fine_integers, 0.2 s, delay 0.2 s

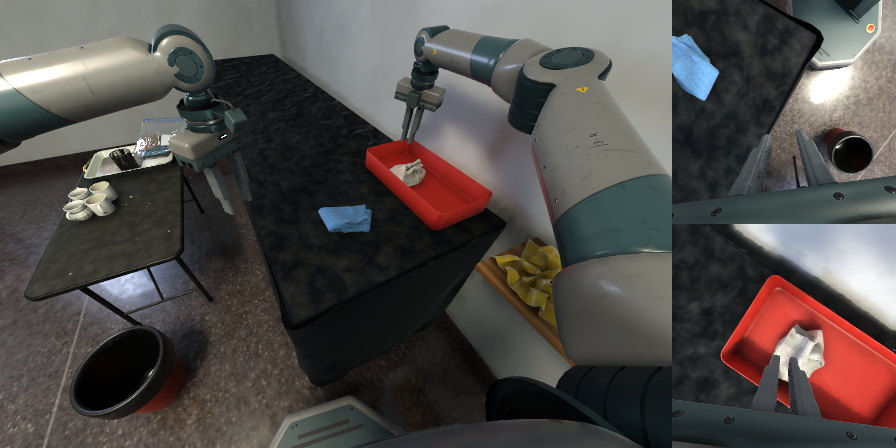R 812 -439 145, 12 -3 -99, -79 -61 -7, 14. L 572 85 182, 0 0 -100, -75 66 0, 39. Base. Head -14 46. Camera 135 -21 523, 67 -17 -72, -25 -97 0
81152,-43869,14473,-27899,13771,-1858,1408,57202,8543,18157,-12884,28631,32,3886,0,0,0,-2508,7988

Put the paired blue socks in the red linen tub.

82545,-44646,10983,-24857,18432,-2719,19,57195,8536,18162,-12887,28634,24,3885,-1,-10,3,-2499,7987
